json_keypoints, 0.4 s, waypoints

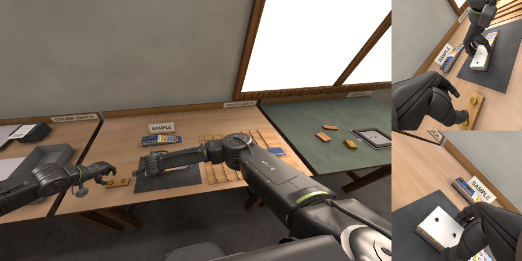R 498 119 34, -1 3 -100, 99 11 -1, 53, tips 13 6 104, 18 71 105, 3 71 105, -11 70 102, -23 68 92. L 442 299 95, 0 -1 -100, -86 50 0, 17, tips 13 -19 104, 13 -60 105, 5 -37 63, -8 -34 56, -18 -33 51. Base. Camera 134 -12 625, 70 -13 -71, -17 -98 0
{"right": {"points": [499.2, 115.2, 153.5, 461.9, 115.4, 33.9, 534.0, 123.2, 33.4], "thumb": [13.2, 6.0, 104.4], "index": [17.5, 71.1, 105.4], "middle": [3.3, 71.2, 104.9], "ring": [-10.5, 70.1, 102.1], "little": [-23.5, 67.6, 91.8]}, "left": {"points": [441.8, 299.7, 215.0, 425.9, 308.3, 95.0, 457.4, 289.8, 95.0], "thumb": [12.8, -19.0, 104.5], "index": [12.9, -59.7, 105.2], "middle": [5.4, -36.7, 62.8], "ring": [-8.4, -33.6, 55.8], "little": [-18.0, -32.7, 50.6]}, "base": [0.0, 0.0, 0.000]}

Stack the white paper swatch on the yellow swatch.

{"right": {"points": [499.2, 115.1, 153.1, 459.2, 115.1, 33.4, 536.8, 123.4, 32.9], "thumb": [13.2, 3.3, 104.4], "index": [17.6, 74.3, 105.4], "middle": [3.3, 74.1, 104.9], "ring": [-10.6, 74.8, 102.2], "little": [-22.6, 74.2, 91.8]}, "left": {"points": [441.8, 299.6, 214.9, 425.8, 308.3, 94.9, 457.4, 289.9, 94.9], "thumb": [13.0, -19.2, 104.5], "index": [12.8, -59.7, 105.2], "middle": [4.5, -36.7, 62.4], "ring": [-8.4, -33.6, 56.0], "little": [-17.7, -32.7, 50.7]}}
